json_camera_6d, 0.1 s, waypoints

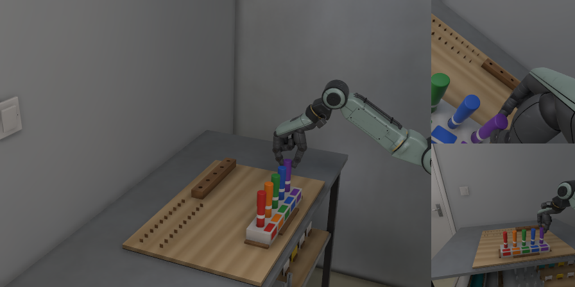R 222 55 1775, -1 92 39, -91 -17 38, 8, tips 20 36 148, 22 73 150, 8 54 76, -14 52 68. Base. Camera 899, 0 -92 -39
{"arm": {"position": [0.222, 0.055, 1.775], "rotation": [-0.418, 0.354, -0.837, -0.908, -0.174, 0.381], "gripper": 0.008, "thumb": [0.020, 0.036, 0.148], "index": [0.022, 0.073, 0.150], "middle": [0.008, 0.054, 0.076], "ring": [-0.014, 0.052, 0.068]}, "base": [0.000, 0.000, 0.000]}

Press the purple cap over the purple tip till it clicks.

{"arm": {"position": [0.222, 0.053, 1.775], "rotation": [-0.418, 0.356, -0.836, -0.908, -0.168, 0.383], "gripper": 0.000, "thumb": [0.022, 0.057, 0.142], "index": [0.025, 0.052, 0.142], "middle": [0.008, 0.053, 0.077], "ring": [-0.014, 0.050, 0.068]}, "base": [0.000, 0.000, 0.000]}
